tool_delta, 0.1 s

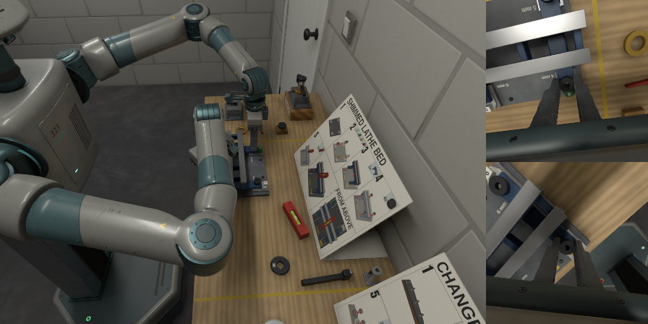R -90 717 606, 0 100 0, -78 0 -63, 25. L 36 716 784, 0 100 0, 0 0 100, 25. Base. Camera 769, 0 72 70, 100 0 0

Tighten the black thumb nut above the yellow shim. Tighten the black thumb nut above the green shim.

R499500500500500529475 L500499500500500563475 B500500500
